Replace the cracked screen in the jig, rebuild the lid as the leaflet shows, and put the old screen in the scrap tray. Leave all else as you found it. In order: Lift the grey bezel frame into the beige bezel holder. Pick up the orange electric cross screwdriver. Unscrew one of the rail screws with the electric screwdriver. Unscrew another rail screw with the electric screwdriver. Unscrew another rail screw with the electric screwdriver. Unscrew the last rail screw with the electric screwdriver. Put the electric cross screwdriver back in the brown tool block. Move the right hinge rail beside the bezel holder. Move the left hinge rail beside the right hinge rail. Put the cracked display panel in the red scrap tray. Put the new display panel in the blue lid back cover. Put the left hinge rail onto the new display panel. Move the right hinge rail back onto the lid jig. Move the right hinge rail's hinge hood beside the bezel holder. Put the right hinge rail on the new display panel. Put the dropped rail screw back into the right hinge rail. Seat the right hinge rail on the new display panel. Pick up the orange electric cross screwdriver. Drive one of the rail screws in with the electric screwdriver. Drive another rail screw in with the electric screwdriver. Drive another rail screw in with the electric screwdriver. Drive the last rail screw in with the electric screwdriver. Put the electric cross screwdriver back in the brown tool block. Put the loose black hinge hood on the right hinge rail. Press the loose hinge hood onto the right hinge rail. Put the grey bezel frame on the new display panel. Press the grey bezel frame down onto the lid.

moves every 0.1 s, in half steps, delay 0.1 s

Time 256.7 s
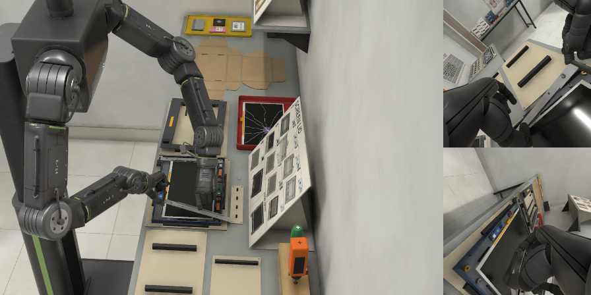C539 R461816573550586498507498600023t512515604i512563605m505538553r492536547l482536542e401754491 L490817569500600500507500600027t514487597i512431600m505464562r492466555l482467550e468739652

Li501489499
hold
hold
Lt499501500
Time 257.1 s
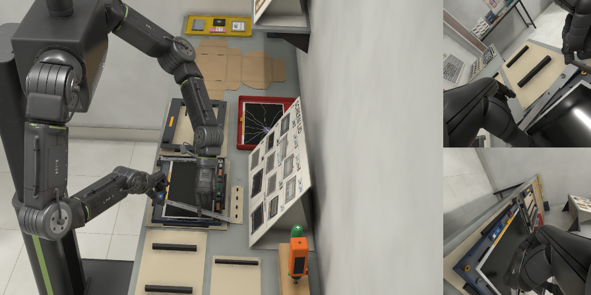C539 R461816573550586498507498600023t512515604i512563605m505538553r492536547l482536542e401754491 L490817569500600500507500600059t513510603i513413605m505464562r492466555l482467550e468739652

L499498504498496500500t499499500i500499500
L504496509498486500500
L507494517494476503500t500497501i500502501
L512492522493466503500t500493502i500507502m500500499r500500499l500500499
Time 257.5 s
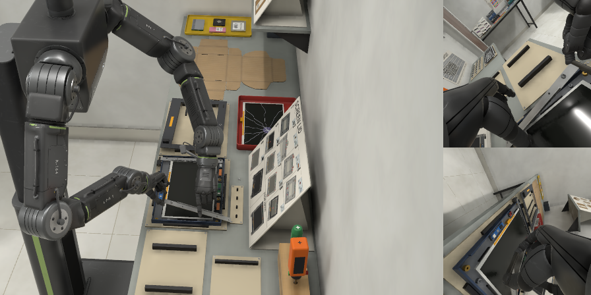C539 R461816573550586498507498600023t512515604i512563605m505538553r492536547l482536542e401754491 L490817569500600499504501600060t512510603i513412604m505464562r492466555l482467550e467740653

L513492528493458503500t500497501i500501500m500499500r500500501l501500500
L516492530493456503500i500501500
L514494530493454503500t500497501i500503501m500500499r500500499
L513494528490454502500t500499500i500499500m500500501r499500500
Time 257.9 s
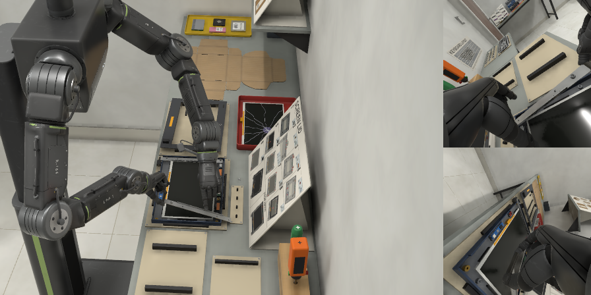C539 R461816573550586498507498600023t512515604i512563605m505538553r492536547l482536542e401754491 L493816573498600495482504598052t513506605i513418606m505463562r492466556l482467550e464741660

L514494530490454502500t500496500i500500499r499500500
L516492530490454502500m500500501r500500501
L516492530491456504500t500497499i500501499
L516492530493456503500t500497500i500503500
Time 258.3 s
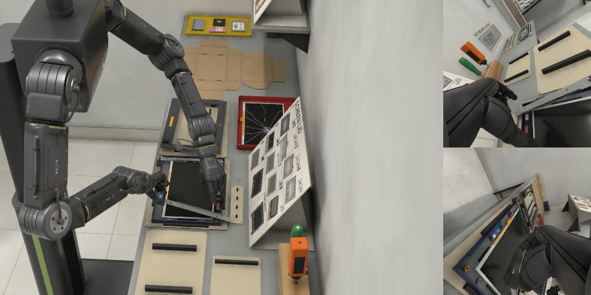C539 R461816573550586498507498600023t512515604i512563605m505538553r492536547l482536542e401754491 L496814578499599489456509590048t513502605i513420606m505463563r491466556l482467550e457745666

L516494530493454503500t500496500i500505500
L516494530492454501500t500495500i500505500
L514496530492454501500i500504500
L514496530490454502500t500497500i500504500
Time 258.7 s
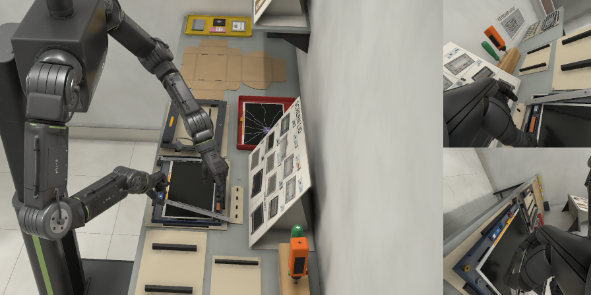C539 R461816573550586498507498600023t512515604i512563605m505538553r492536547l482536542e401754491 L499813583500599484434512574041t513498605i513424606m505463563r492466556l482467550e448750669

L516496530491454504500t500497500i500504500
L516498530491454504500t500497500i500504500
L516498530493454503500t500497500i500504500
L516500532492454501500t500497500i500504500
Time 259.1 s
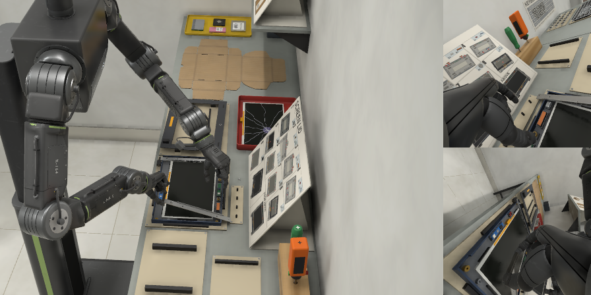C539 R461816573550586498507498600023t512515604i512563605m505538553r492536547l482536542e401754491 L502813588503598478415514550034t513493605i513429606m505463563r492466556l483467550e436757668

L516502530492454501500t500497500i500505500e456524482
L516504532493454503500t500496500e459522479
L516504530493454503500t500496500i500504500
L516506532493454503500t500496500
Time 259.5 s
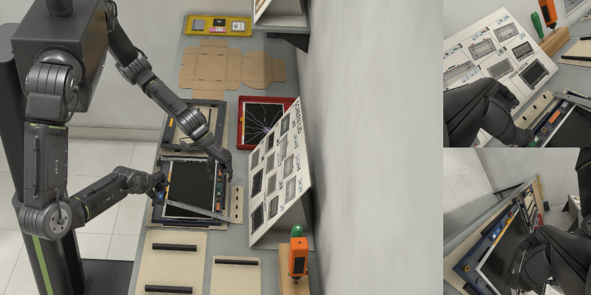C539 R461816573550586498507498600023t512515604i512563605m505538553r492536547l482536542e401754491 L505813593507597475405514528029t513490605i513434606m505463563r492466556l483467550e431760666

L516508532493454503500t500496500i500503500
L516510532493454503500t500496500
L516510532493456503500t500496500i500503500
L518512531493456503500t500498500i500503500
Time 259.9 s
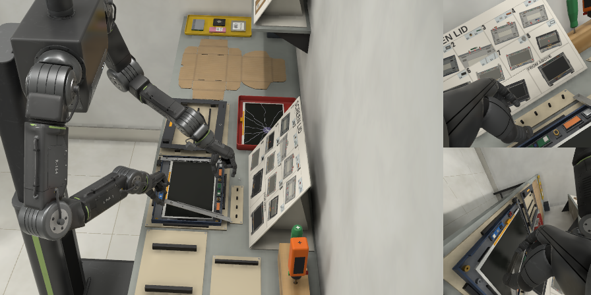C539 R461816573550586498507498600023t512515604i512563605m505538553r492536547l482536542e401754491 L509814599512595473401512498022t513485605i513437606m505463563r492466556l483467550e423764659

L518514533493454503500t500494499i500508499m500500498r500500498l500500499
L518516533493454503500t500497500i500502500m500501500r500500499l500501500e489510461
L516516532493454503500t500495499i500504499m500500499l500500499e499506472
L516516532493454503500t500500501i499500500m500500501r500500501l500500501e509502482
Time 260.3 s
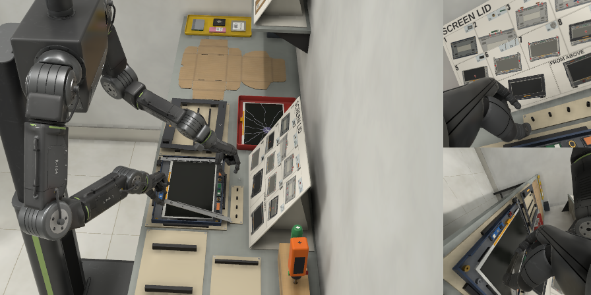C539 R461816573550586498507498600023t512515604i512563605m505538553r492536547l482536542e401754491 L512816604516595472404509474015t513481604i513443605m505463561r492466555l482467549e421765654

L518516533492454501500t500499500i500501500e515500485
L518516533492454501500t500496499i500505499m500500499r500500499l500500499e520498488
L518516533493456503500t500496500i500502500m500500501r500499500l501500500e524496489
L518514533493456503500t500496499i500503499m500499500l500500499e529494490
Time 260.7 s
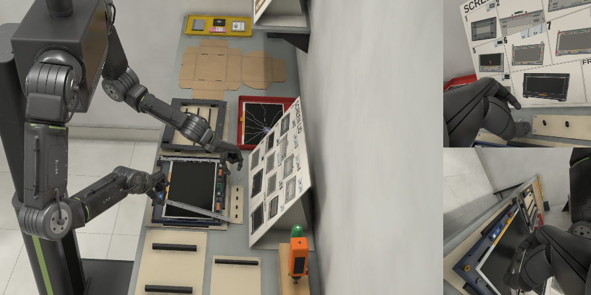C539 R461816573550586498507498600023t512515604i512563605m505538553r492536547l482536542e401754491 L515819610522593472414505449013t513479604i513444605m505464562r492466555l482467550e423766651

L516520532493460503500t500500501i500499501m500500501r500500501l500500501e528496487
L513528526494466503500t500499500i500501500e523498481
L509536517496476503500t500495499i501505499m500500498r500500498l500500499
L503538507t500499500i500501500m499500500r499500500l501500500
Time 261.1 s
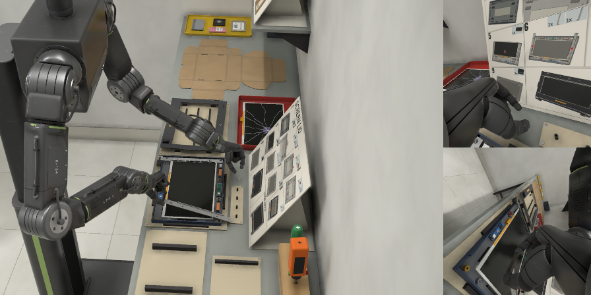C539 R461816573550586498507498600023t512515604i512563605m505538553r492536547l482536542e401754491 L519823615527593474429501430009t513476604i513445605m505463562r492466556l482467550e427765649

L501532504t500496499i500504499m500500499r500500499l500500499
Lt499502501i499498501m500500501r500500501l500500501
hold
Lm500500501
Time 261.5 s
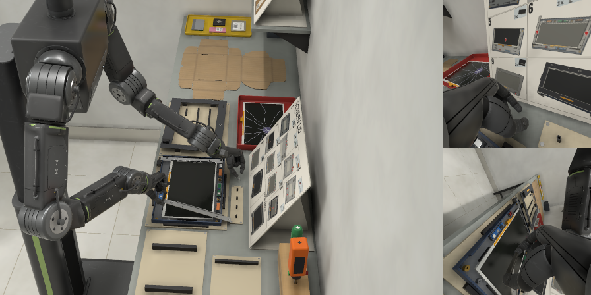C539 R461816573550586498507498600023t512515604i512563605m505538553r492536547l482536542e401754491 L519829616528593475433500426005t513474604i513448605m505464561r492466555l482467550e429765646

Lt500501500i500499500
hold
L498500500
L498504500500496500500
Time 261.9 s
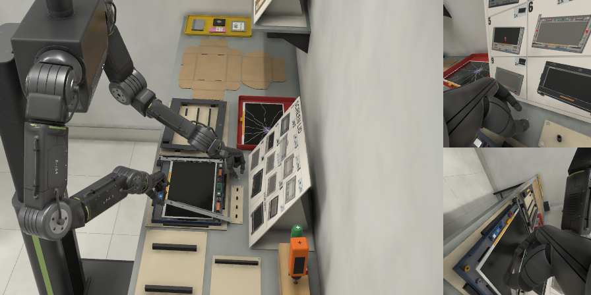C539 R461816573550586498507498600023t512515604i512563605m505538553r492536547l482536542e401754491 L519829616528593475433500426008t512475604i513446605m505464562r492466555l482467550e429765646

L500508500502492502500
L500512498503488504500
L500512498503488504500
L500512498503490504500
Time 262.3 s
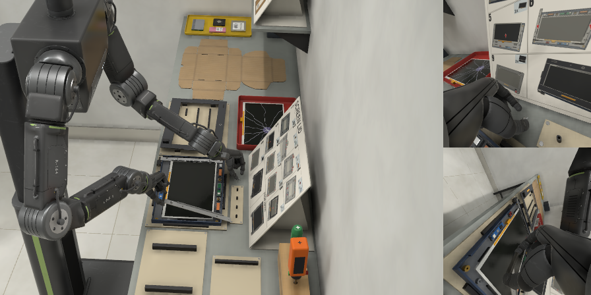C539 R461816573550586498507498600023t512515604i512563605m505538553r492536547l482536542e401754491 L520831616528593477436500423008t512475604i513446605m505464562r492466555l482467550e430765644

L500510500
L498510500
L498508500500498500500
L498506500
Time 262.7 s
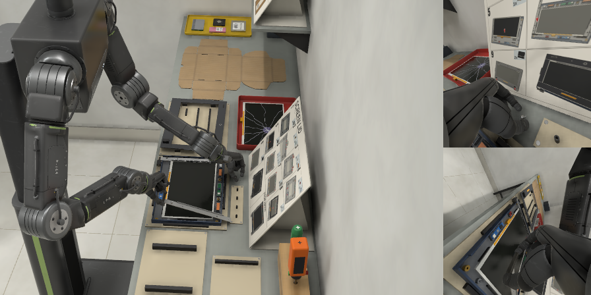C539 R461816573550586498507498600023t512515604i512563605m505538553r492536547l482536542e401754491 L520833616527594479439500421008t512475604i513446605m505464562r492466555l482467550e431764641

L498504500
hold
L498502502
hold
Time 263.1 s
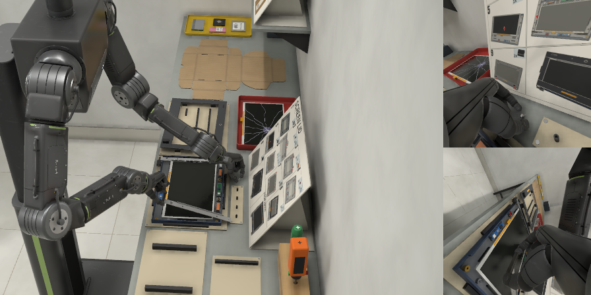C539 R461816573550586498507498600023t512515604i512563605m505538553r492536547l482536542e401754491 L520833616527594479440500420008t513475604i513446605m505464562r492466555l482467550e432764641

hold
hold
Lt500498500i500502500
Lt500496500i500504500
hold
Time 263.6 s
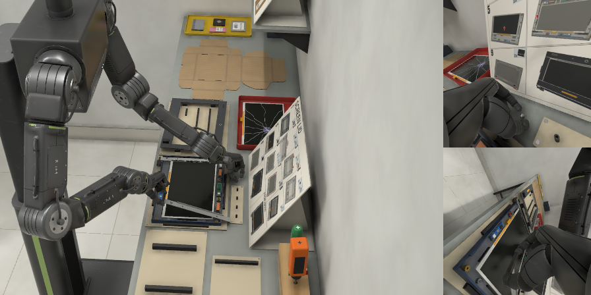C539 R461816573550586498507498600023t512515604i512563605m505538553r492536547l482536542e401754491 L520833616527594479440500420008t513475604i513446605m505464562r492466555l482467550e432764641

Lt500495500i500504500
Lt500495500i501504500
Lt500495500i501504500
Lt499494499i500505500
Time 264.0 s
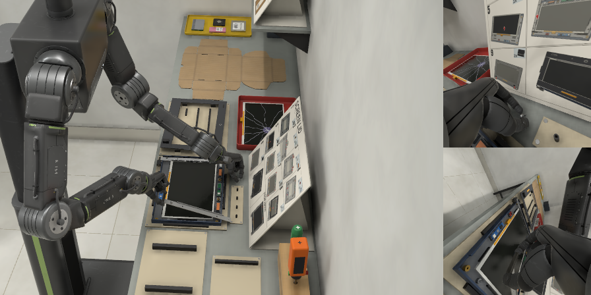C539 R461816573550586498507498600023t512515604i512563605m505538553r492536547l482536542e401754491 L520833616527594479440500420002t513472605i514452605m505464562r492466555l482467550e432764641

Lt499493499i500504500
Li500505500
Lt499497499i500503499
Lt500493497i501508496m500500498r500500498l500500498
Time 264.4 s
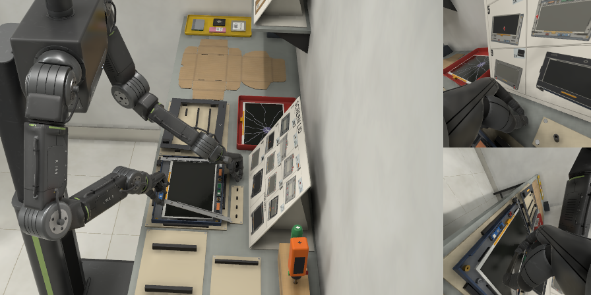C539 R461816573550586498507498600023t512515604i512563605m505538553r492536547l482536542e401754491 L520833616527594479440500420000t513469605i513454606m505464562r492466555l482467550e432764641

Lt500492497m500500497l501500498
Lt500491497i501506497r500500497
Lm500500497l501499498
L498500500t500495498m500500497r500500498
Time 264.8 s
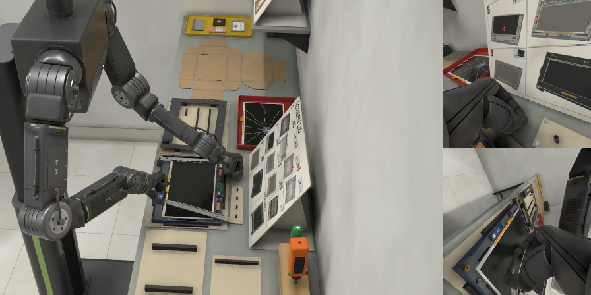C539 R461816573550586498507498600023t512515604i512563605m505538553r492536547l482536542e401754491 L520834616527594479440500420000t513466604i514459604m505464559r492466553l482467548e432764641

Lr500500498l500500498
Lm500500497r500500498l500500498
L498496500t499498501i500501501m500500505r500500504l500501503
L498492500
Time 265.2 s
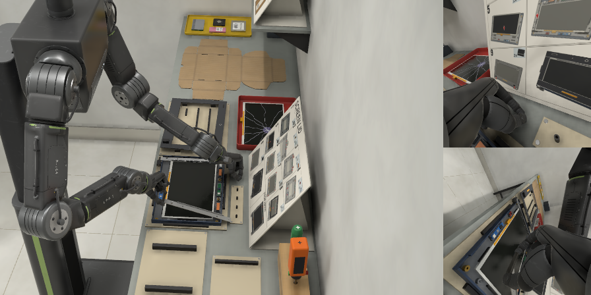C539 R461816573550586498507498600023t512515604i512563605m505538553r492536547l482536542e401754491 L520834616527594479440500420000t513466603i514457605m505463556r492466551l482467546e432764641

L498488500
L498484502t501496499i501504499r500500501
L498480502t501494498i501506498m500500499r500500498l500499499
L498478502m500500497l500500498
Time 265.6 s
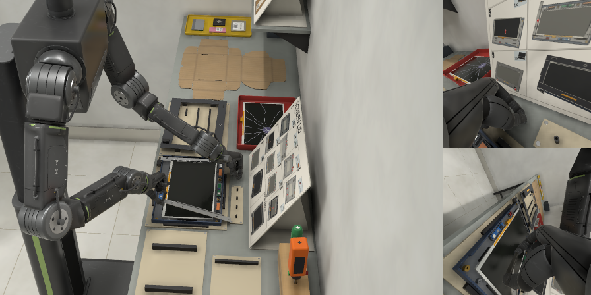C539 R461816573550586498507498600023t512515604i512563605m505538553r492536547l482536542e401754491 L520832616527594479440500420000t512466605i514457606m505463562r492466555l482467550e431764641

L498478500i501506498r500500497
L498478500m500500497l500500498
L498476500r500499498
L498476500i501505498l500499499
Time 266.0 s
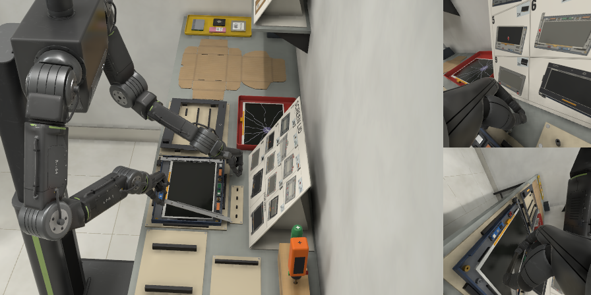C539 R461816573550586498507498600023t512515604i512563605m505538553r492536547l482536542e401754491 L520828616527594479439500420000t513466605i514457605m505463558r492466552l482467547e430765642

L498476500
L498478500
L498484502t500495498
hold
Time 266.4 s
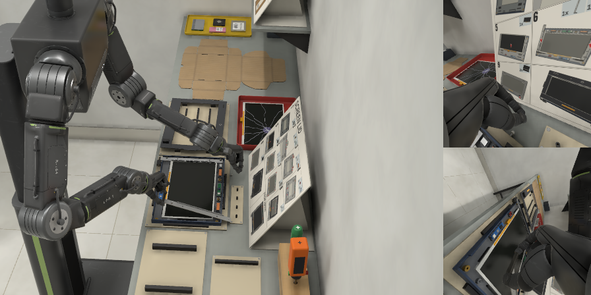C539 R461816573550586498507498600023t512515604i512563605m505538553r492536547l482536542e401754491 L520824616527594479440500420000t513466605i515457605m505463558r492465551l482466546e429765643

Lt500496498
Li500504498
hold
Li501504499
Lt501497499i501502500
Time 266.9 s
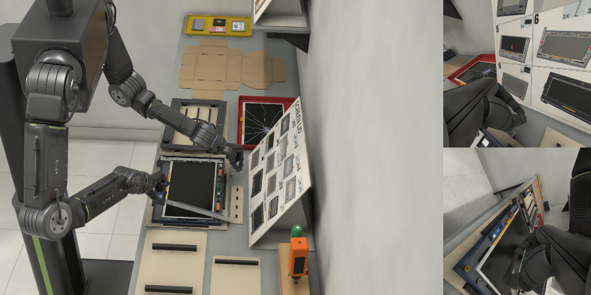C539 R461816573550586498507498600023t512515604i512563605m505538553r492536547l482536542e401754491 L520824616527594479440500420000t512466604i514457605m505463558r492465551l482466546e429765643

Rt500523494i504477493 Lt500508502i499489503
Lt500523503i498474503m500500502r500500501
Lt500539500i498458499m500500504r500501502l500500501
Lt501534498i500468497m500500504r500502503l501501502
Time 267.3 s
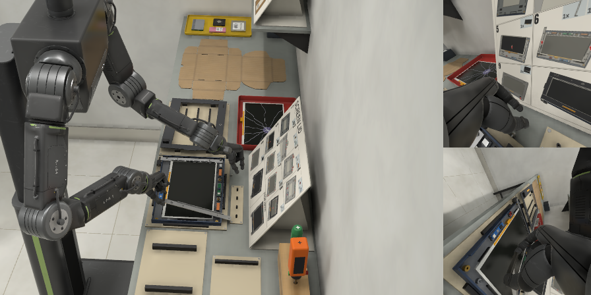C539 R461816573550586498507498600022t510515604i513562605m505538553r492536547l482536542e401754491 L520824616527594479440500420014t512479607i513440608m505464559r492465552l482466547e429765643

Lt500524497i500481497m500500502r500501503l501501503
Rt504523495 Lt500513497i500489497m500500501
hold
Lt500502499l500500501
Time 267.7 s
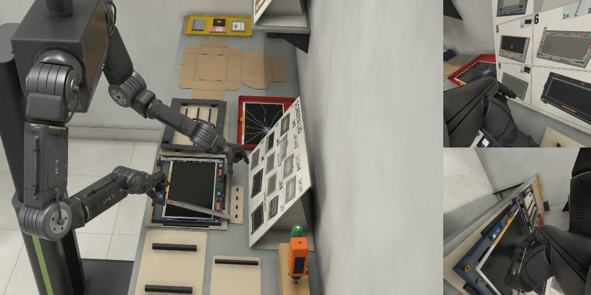C539 R461816573550586498507498600023t510515604i513562605m505538553r492536547l482536542e401754491 L520824616527594479440500420060t512511603i513412604m505464562r492467555l483467549e429765643

Li499500500
L498498500502506500500t500495502i500505502
L498498500504516501500t500497501i500501500
L496496503509526502500t500496501i500501500e504496532
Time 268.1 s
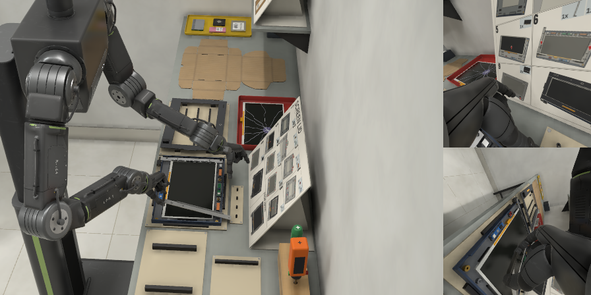C539 R461816573550586498507498600023t511514605i513562605m505538553r492536547l482536542e401754491 L520824616526594479437501422056t512508604i513414605m505464562r492467555l482467550e429765644

Rt504524494i503478494 L495496505511536502500i500501500
L493496505513542502500t500495501i500506502
L493496505511546504500t500498500i500504501
L493496505511546504500t500497500i500504500
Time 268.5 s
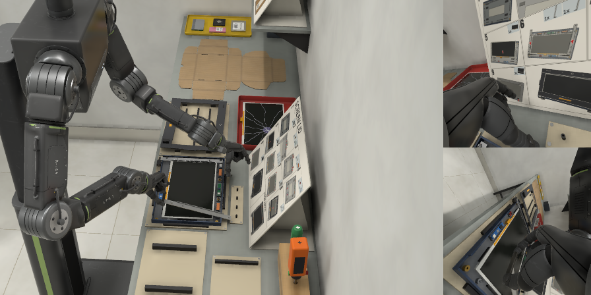C539 R461816573550586498507498600023t512515605i514562605m505538553r492536547l482536542e401754491 L519823617521596480423504436052t513504605i513416606m505464562r492467555l482467550e429764649

L495494505513546504500t500495501i500505501m500500499r500500499l500500499
L495494505513546504500t500499499i500497499m500500501r500500501l500499500
L494494503513546504500t500497495i500498497l500499500
L494496503511546504500t500497494i500501491m500500501r500500501l500500501
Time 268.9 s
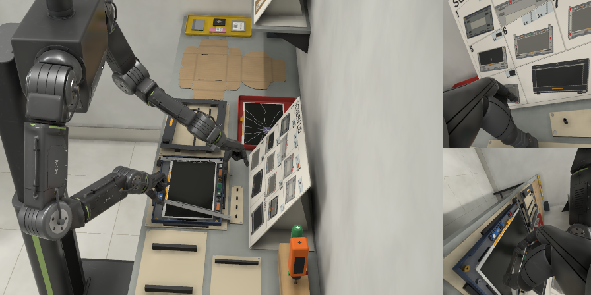C539 R461816573550586498507498600023t512515605i514562605m505538553r492536547l482536542e401754491 L518823617514598483409506459045t513501605i513422607m505464562r492467555l482467550e430763657

L493496503511546504500t500497494i500504491
L493496503511546502500t500496493e523474548
Rt504524494 L495496505511546502500t500497497i500500498
L495498505511546502500t500494499i500504500m500500498r500500498l500500499
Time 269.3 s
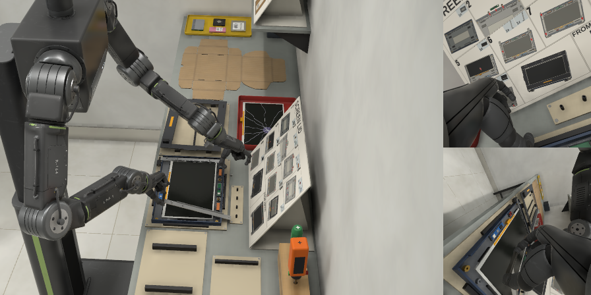C539 R461816573550586498507498600023t512515605i514562605m505538553r492536547l482536542e401754491 L517822618508599487401506486039t513496597i513425598m505464563r492467556l482467550e433759665

L495498505511546502500t500498497i500502497m500500499r500500499
L494498503511546502500t500496495i500504494
L494500503509546502500t500498495i500502494m500500501r500500501
L494502503509546502500t500497497i500504496
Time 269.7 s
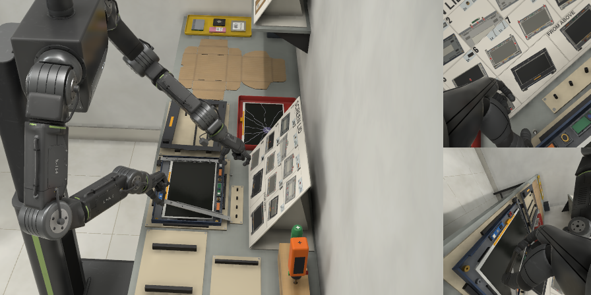C539 R461816573550586498507498600023t513515605i514562605m505538553r492536547l482536542e401754491 L516822618504600492401505514032t513491593i513429594m505464562r492467555l482467550e437755672

L494502503509548502500t500499499i500501500
L496502503506548501500t500497499i500503500m500500499r500499499l500500499
L496504503506548501500t500497500i500503500m500499500r500499500l500500501
L496504501504548501500t500495500m500499500
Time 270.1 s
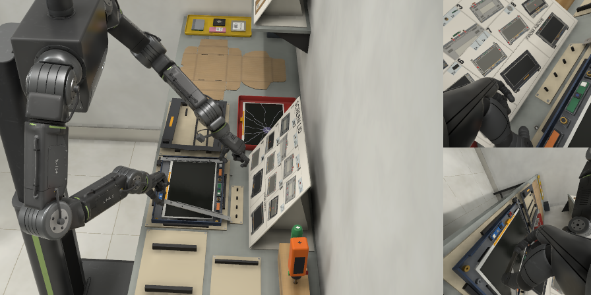C539 R461816573550586498507498600023t513515605i514562605m505538553r492536547l482536542e401754491 L515823619502600497409503541028t513489591i513432592m505464562r492466555l482467549e443749676

L496506501504548501500t500497500m500500501r500500501
L496506501504548501500i500503499m500500499r500500499l500500499
L496508503504546501500i500503500m500501500r500501500l501500500
L496510503502546502500t501498500i501505500
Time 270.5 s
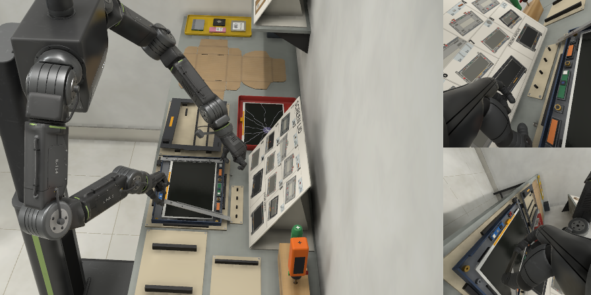C539 R461816573550586498507498600023t513515605i514562605m505538553r492536547l482536542e401754491 L515824619501600499424501565023t513485591i513436591m505463562r492466555l482467550e450743679

L498510502502546502500
L501510504502546500500t501497500i501504500
L501510504500548500500i500503500
L500510500500548500500t500498500i500503500
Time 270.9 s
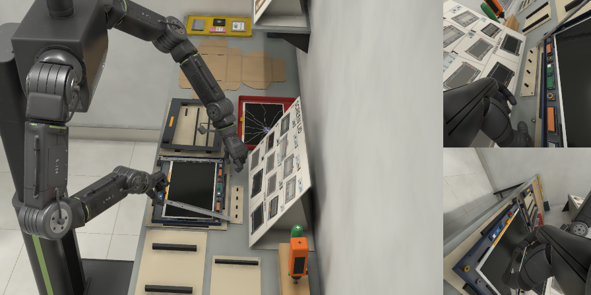C539 R461816573550586498507498600023t513515605i514562605m505538553r492536547l482536542e401754491 L515827620500600501447499585017t514482591i514441592m505464562r492467556l483467550e460735676

L495512497498550500500t500497500
Rt504524494i501478494 L496512499498548500500t500496500i500502500
L496512499498548500500t500500499
L498512500500548500500t500498499i501504499m500500498r500499498l500500499
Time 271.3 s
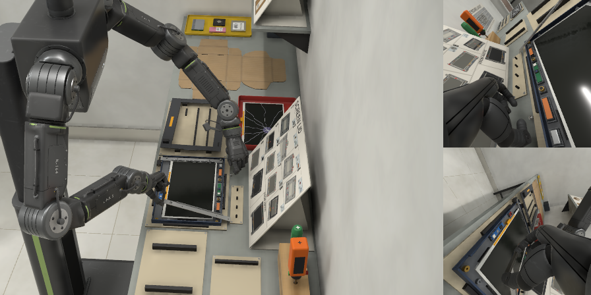C539 R461816573550586498507498600023t515515605i513562605m505538553r492536547l482536542e401754491 L515829620500600500470500595013t514479591i514443592m505464562r492467556l483467550e459739672

L498514500500548500500t500499500i500502500m500499500r500499500l499500500
Rt500524494 L498512500500542500500t500496500i500502500
L498508498500534500500t500499500i500501500m500500501r500500501
Rt499523494 L498504500500522500500t501497499i501504499m500500498r500500498l501500498
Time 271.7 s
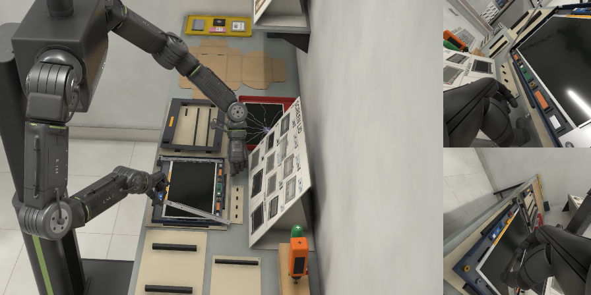C539 R461816573550586498507498600022t516515605i512562605m505538553r492536547l482536542e401754491 L515831620500600500496500600010t514477590i515445591m505463562r492466555l482467550e461742664

L498502500502512500500t500501500i500501500m500500501r500501500l501500500
Rt498523494 Lt500498499i500503499m500500499r500500499l501500499
Lt500500501i499498501m500500501r500500501l500500501
Lm500500501
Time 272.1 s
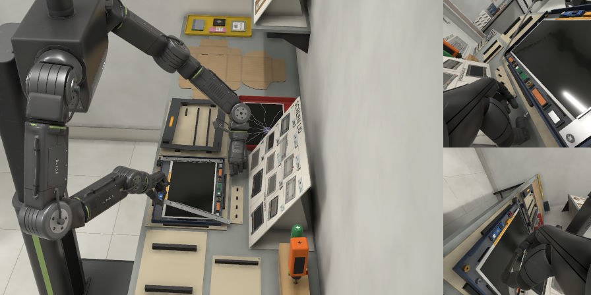C539 R461816573550586498507498600022t515515605i512563605m505538553r492536547l482536542e401754491 L515832620500600500504500600007t514476590i515448591m505463561r492466555l482467549e463742659

Lt500500501
Li500499500
hold
L498504500
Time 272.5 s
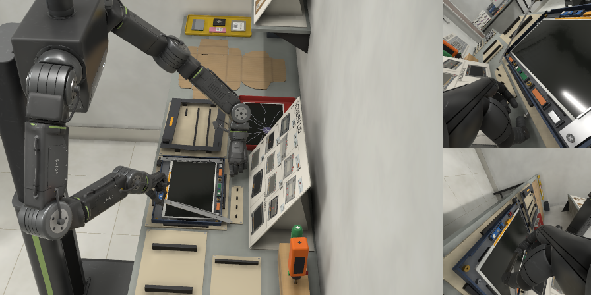C539 R461816573550586498507498600022t514515605i512563605m505538553r492536547l482536542e401754491 L515832620500600501504499600008t514476591i515446592m505463563r492466555l482467550e463742659

L496514501
L496522501
Rt499523494i504477493 L496522501
L496518499
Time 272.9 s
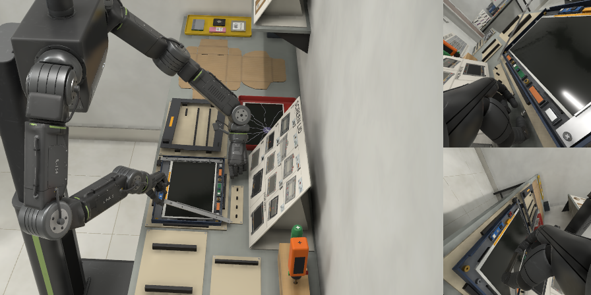C539 R461816573550586498507498600022t514515605i512563605m505538553r492536547l482536542e401754491 L515835620500600500504500600008t514475591i515445592m505463563r492466555l482467550e463744654

L496514499
L496510501500500498500
hold
hold
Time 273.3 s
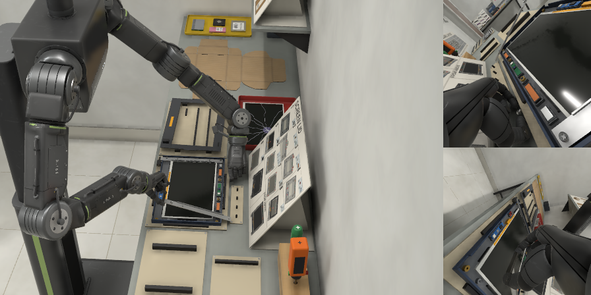C539 R461816573550586498507498600022t512515604i513563605m505538553r492536547l482536542e401754491 L514837620500600500504500600008t514475591i515446591m505463563r492466555l482467550e464744650

hold
hold
hold
L498500502t500498500i500502501
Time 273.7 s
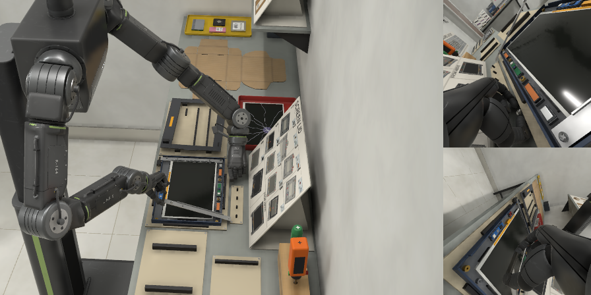C539 R461816573550586498507498600022t511515604i513563605m505538553r492536547l482536542e401754491 L514837620500600500504500600008t514475591i515446591m505463563r492466555l482467550e464744650

Lt500495500i500504501
hold
Li500505500
Li500505500
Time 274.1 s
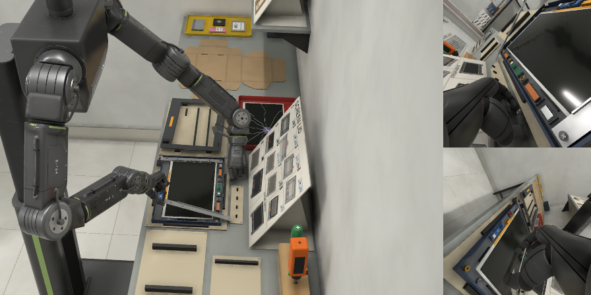C539 R461816573550586498507498600022t511515604i513563605m505538553r492536547l482536542e401754491 L514837620501600500504500600002t514471591i515450591m505463563r492466555l482467550e464744650

hold
Lt500498500i500504501
Lt500497500i500504500
Rt503523494 Lt500501500i500501500
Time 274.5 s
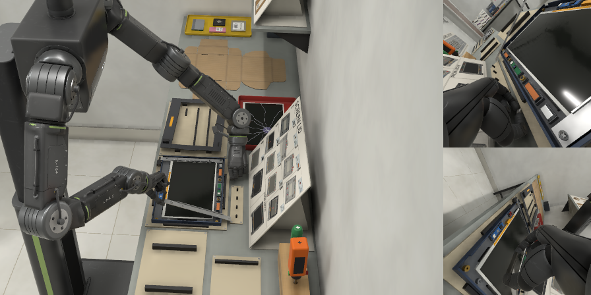C539 R461816573550586498507498600022t511515604i513563605m505538553r492536547l482536542e401754491 L515837620501600500504500600000t514470591i516453591m505463563r492466555l482467550e464744650

Lt501498498i501502498m500500498r500500499l500500499
Lt501497498m500500497r500500497l500500498
Lt501496498i501504499l501500498
Li500502500m500500497l501500498
